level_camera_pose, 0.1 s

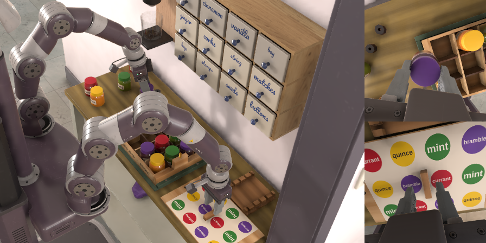R 154 1298 960, 0 100 1, 59 1 -81, 36. L -82 1201 1413, 24 97 4, 12 1 -99, 47. Base. Camera 1357, 3 70 72, 100 -4 0
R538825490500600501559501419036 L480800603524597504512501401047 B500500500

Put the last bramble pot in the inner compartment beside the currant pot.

L482796590524597500500500400037
